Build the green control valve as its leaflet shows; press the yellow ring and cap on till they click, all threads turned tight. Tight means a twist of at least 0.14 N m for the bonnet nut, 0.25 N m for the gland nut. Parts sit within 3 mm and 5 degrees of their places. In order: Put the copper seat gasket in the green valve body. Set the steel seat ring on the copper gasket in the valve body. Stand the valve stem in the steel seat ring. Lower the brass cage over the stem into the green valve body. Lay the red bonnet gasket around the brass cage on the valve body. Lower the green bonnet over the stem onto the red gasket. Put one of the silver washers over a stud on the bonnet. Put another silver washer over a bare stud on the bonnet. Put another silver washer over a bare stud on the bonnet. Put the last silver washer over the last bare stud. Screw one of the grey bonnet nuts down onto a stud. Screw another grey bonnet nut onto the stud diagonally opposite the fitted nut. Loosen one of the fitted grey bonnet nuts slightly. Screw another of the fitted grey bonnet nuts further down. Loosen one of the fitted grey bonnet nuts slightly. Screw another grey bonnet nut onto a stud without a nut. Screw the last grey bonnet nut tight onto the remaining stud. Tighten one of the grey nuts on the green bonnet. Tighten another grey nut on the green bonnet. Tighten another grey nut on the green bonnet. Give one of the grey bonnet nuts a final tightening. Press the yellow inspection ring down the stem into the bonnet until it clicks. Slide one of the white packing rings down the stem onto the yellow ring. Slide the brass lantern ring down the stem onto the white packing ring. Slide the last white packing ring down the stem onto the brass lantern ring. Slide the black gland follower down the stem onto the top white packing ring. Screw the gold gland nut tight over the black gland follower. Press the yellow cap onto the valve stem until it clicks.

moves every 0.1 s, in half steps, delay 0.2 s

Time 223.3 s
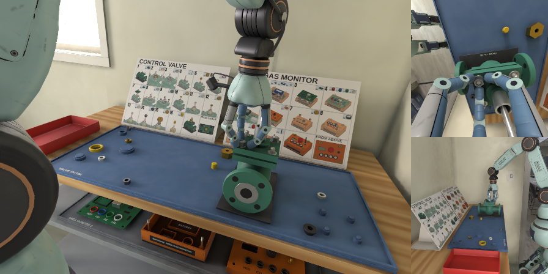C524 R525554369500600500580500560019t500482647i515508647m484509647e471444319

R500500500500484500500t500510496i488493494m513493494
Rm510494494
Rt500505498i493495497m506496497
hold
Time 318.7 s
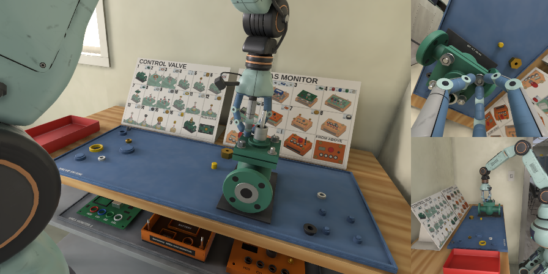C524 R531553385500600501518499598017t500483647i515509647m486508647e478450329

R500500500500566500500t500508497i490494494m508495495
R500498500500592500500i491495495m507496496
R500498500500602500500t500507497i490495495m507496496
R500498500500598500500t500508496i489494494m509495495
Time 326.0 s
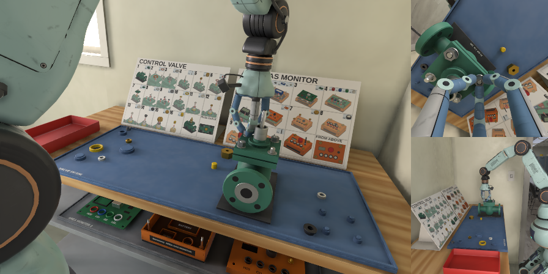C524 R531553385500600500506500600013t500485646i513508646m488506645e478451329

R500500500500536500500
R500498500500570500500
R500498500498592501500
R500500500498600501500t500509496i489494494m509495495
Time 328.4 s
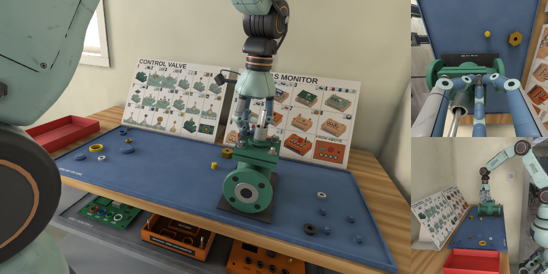C524 R531553385500600500583500556012t500485646i512507646m488506645e478451329

R500500500502484499500t500497500i503502500m497502500
R500500500502454499500t500495500i505503500m496503500
R500500500500424500500t500494500i506503500m494504500
R500500500500404500500t500503501i497498501m502499501
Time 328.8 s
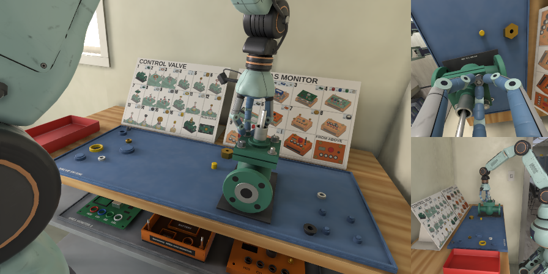C524 R531553385500600500587500550017t500482646i514508646m486508646e478451329

R500500500500398500500t500506501i497498501m502499501
R500500500500402500500t500505500i496498500m503498501
R500500500500426500500t500503500i499500500m504497500
R500500500500466500500t500503499i495497498m503498499
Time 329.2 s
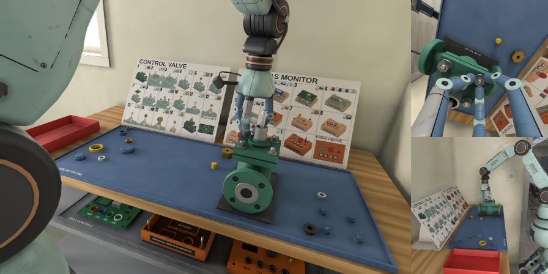C524 R531553385500600500533500594018t500483647i515509647m486509647e478451329

R500500500500520500500t500507497i490494495m507496496
R500500500500566500500t500508496i489494494m508495495
R500500500500592500500
R501500502500600500500t500508496i489494494m509495495
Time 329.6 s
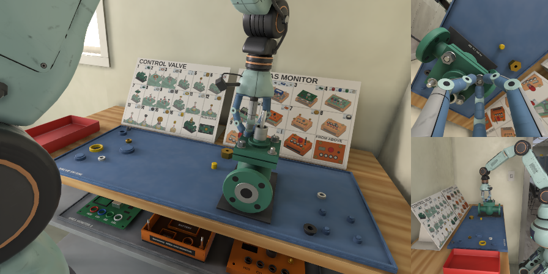C524 R531553385500600500525500597013t500485647i513508647m488507646e478451329

R501500502500598500500t500509495i488493493m510495494
R501498502500590500500t500508496i491495495m508496495
R501498502500558500500t500503499i497498499m503499499
Rt500499500i501501500m499501500
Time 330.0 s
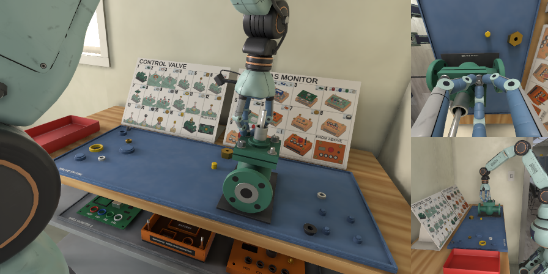C524 R531554385500600500583500555012t500485646i513507646m488506646e478451329

R501500502500484500500t500497500i503502500m497502500
R500500500500454500500t500495500i505503500m496503500
R500500500500424500500t500493499i506503500m494504500
R500500500500404500500t500504500i497498501m503499501
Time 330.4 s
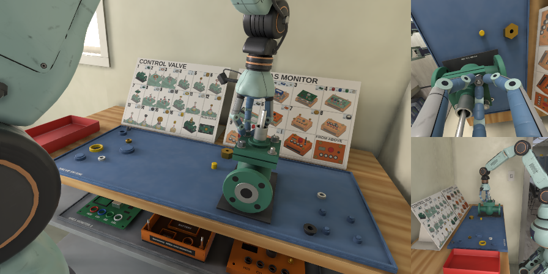C524 R531554385500600500587500550017t500482647i514508646m486507646e479451329

R500500500500398500500t500504500i497498500m503499500
R500500500502400499500t500507500i496498500m504498500
R500500500500428500500t500501500i497498500
R500500500500458500500t500504498i494496497m505497498
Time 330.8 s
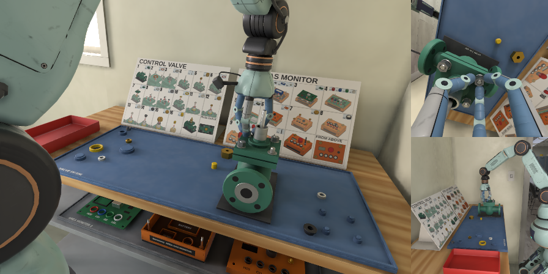C524 R531553385500600500542500591019t500482647i515509647m485509647e478451329

R500500500500482500500t500507496i489494494m509494495
Ri491495495m508495496
Rm507496496
R500498500500500500500t500505498
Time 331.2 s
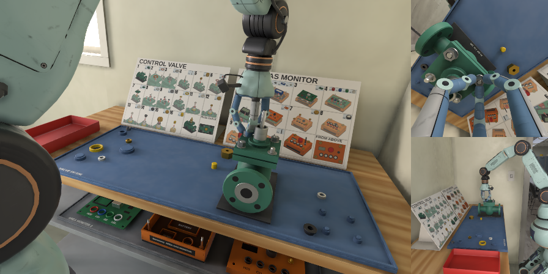C524 R531554385500600500506500600013t500485646i513508646m488507645e478451329

R500498500500506500500
R500500500500536500500
R500500500500570500500
R500498500500592500500
R500498500500600500500t500507497i491494495m508495496
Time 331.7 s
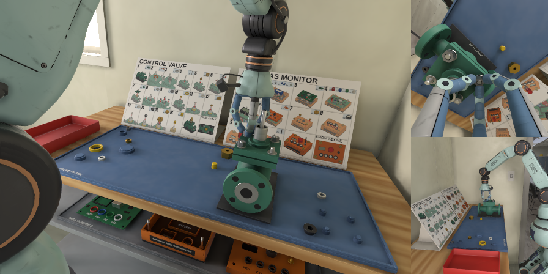C524 R531554385500600500517500599013t500485646i513507646m489507645e478451329

R500500500500598500500t500508496i489494494m509495495
R500498500500588500500t500507497i491495495m507496496
R500498500500558500500t500502499i497499499m503499499
Rt500499500i501501500m499501500
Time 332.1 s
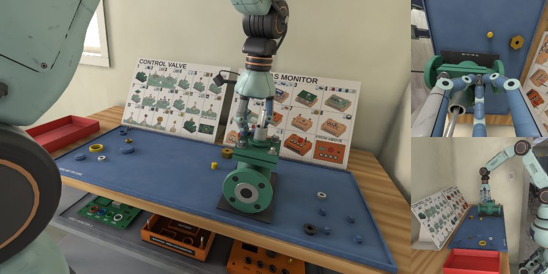C524 R531554385500600500578500563012t500485646i513507646m489506645e478451329

R501500502500486500500t500497500i503502500m497502500
R501500502500456500500t500495500i505503500m496503500
R500500500500424500500t500494500i506503500m494504500
R500500500500404500500t500504500i497498500m502499501
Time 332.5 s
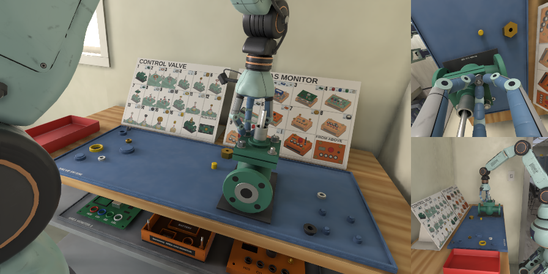C524 R531553385500600500589500545016t500483646i514508646m487507646e478451329

R500500500500398500500t500504500i496498500m502498501
R500500500501402502500t500504500
R500500500501426502500t500499500i500501500m504497500
R500500500500466500500t500503499i496497498m504498498
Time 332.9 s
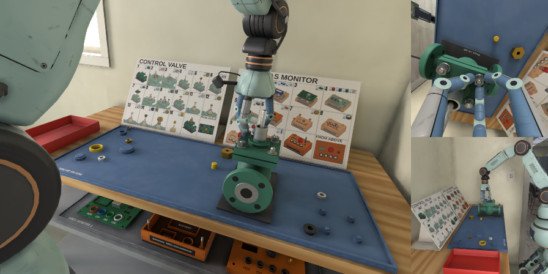C524 R531553385500600500542500591019t500482646i515508646m485509647e478451329

R500500500499518498500t500508497i490494495m509495495
R500500500500566500500t500511495i486492492m512493492
R500500500500592500500
R500500500500600500500
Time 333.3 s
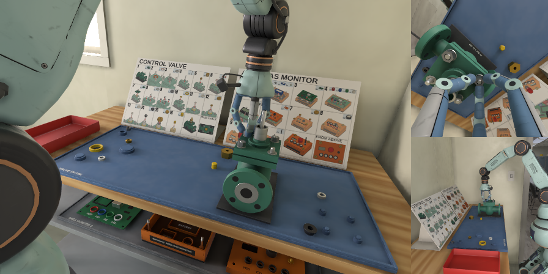C524 R531553386500600500512500599015t500483646i514508646m488507646e478451329

R500498500500598500500i488493494m511494494
R500498500500588500500t500507497i491495496m508496496
R500498500500558500500t500502499i497498499m503499499
Rt500499500i501501500m499500500
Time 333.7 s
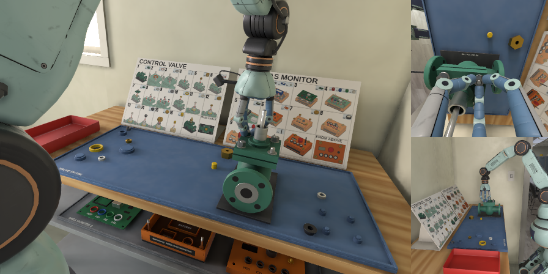C524 R531554385500600500578500562012t500485646i512507645m489506645e479451329

R499500503500486500500t500497500i503502500m498501500
R498500501500454500500t500495499i504502499m496502499
R500500500500426500500t500494500i505503500m494505500
R500500500500404500500t500503501i498498501m502500501
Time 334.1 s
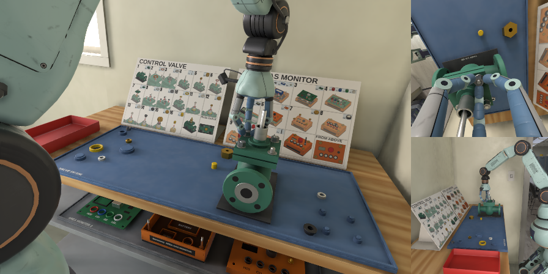C524 R531554385500600500589500545016t500482646i514508646m487507646e478451329

R500500500500396500500t500509501i498499501m502500501
R500500500500400500500i497498501m503498501
R500500500500428500500t500499500i496498500m504497500
R501500502500464500500t500500499i497498500m502499500
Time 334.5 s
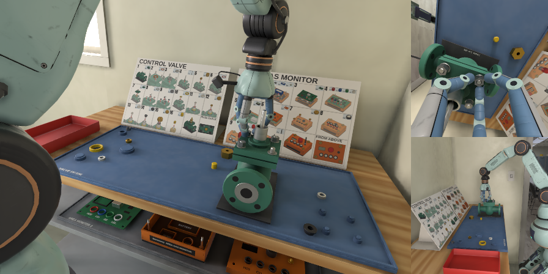C524 R531553385500600500551500586021t500481646i516509646m484509646e478451329

R501500502500520500500t500506497i495497497m505497497
R500502500500566500500t500511496i491495494m509495494
R500500500500592500500
R500500500500602500500t500510496i490495494m509495495
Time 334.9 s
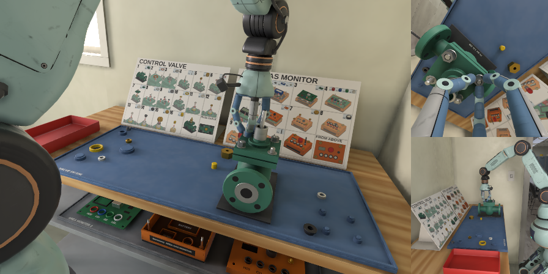C524 R531553386500600500518500598014t500484647i514507647m488507646e478451329

R500500500500598500500t500511495i489494494m510494494
R501498502500586500500t500508496i491495495m508495495
R501500502500558500500t500503499i497498499m503498499
Rt500499500i501500500m499501500
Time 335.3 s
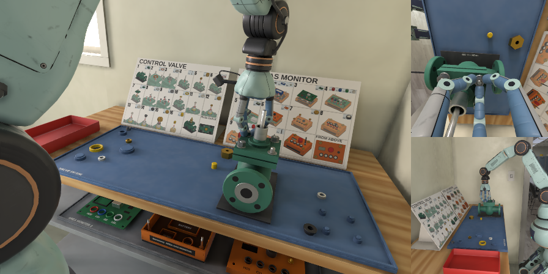C524 R531554385500600500578500562012t500486647i513508646m488507646e478451329

R501500502500484500500t500497500i503502500m497502500
R501500502500454500500t500495500i505503500m496503500
R500500500500426500500t500493499i506504500m494504500
R500500500500404500500t500505500i497498501m503498501
